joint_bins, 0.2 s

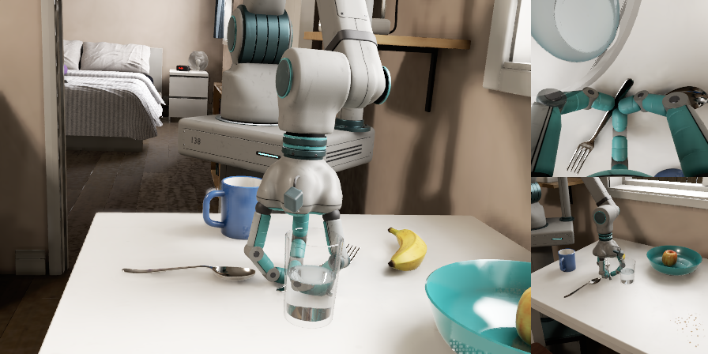R joints -53 18 28 99 -4 32 149, 391 358 0, 6 3 -100, -4 -100 -3, 5, tips 0 -18 161, 7 5 161, -8 5 161. Camera 1049 768 337, -79 -56 -23, -59 81 6

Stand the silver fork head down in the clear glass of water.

128 124 126 129 128 133 127 0 128 128 128 128 128 128 129 128 128
